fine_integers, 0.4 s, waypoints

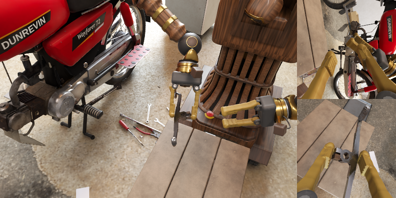R 527 -128 516, 72 24 -65, 32 -95 1, 47. L 495 -5 530, 40 -87 -29, 12 -26 96, 40. Camera 991 -16 1064, -62 -30 -72, -45 89 1
52716,-12821,51557,-27043,-4544,-12390,4698,49506,-505,53004,18298,3990,2948,4047

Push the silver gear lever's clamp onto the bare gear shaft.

46590,-11814,54848,-26332,-5836,-12464,3825,49528,-474,53011,18304,3997,2959,4047
